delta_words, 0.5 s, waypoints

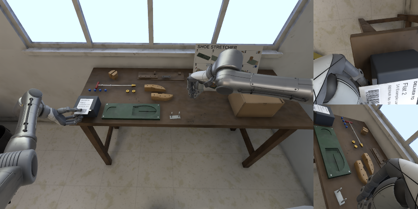R 172 511 500, 5 100 -7, -60 9 80, 0, tips 18 46 133, 25 57 135, 7 54 135, -11 55 132. L -428 677 532, 87 19 46, 13 -98 17, 10, tips 16 -37 134, 25 -63 136, 7 -64 135, -12 -65 131. Base. Head -7 49. Camera 754, 0 75 66, 100 0 0

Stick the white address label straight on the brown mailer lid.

R right 0 open 1t500501500i500499500m500499500r500500500 L right 0 tipaway 0 close 10t502492500i500505500m500510500r500508500 B500500500
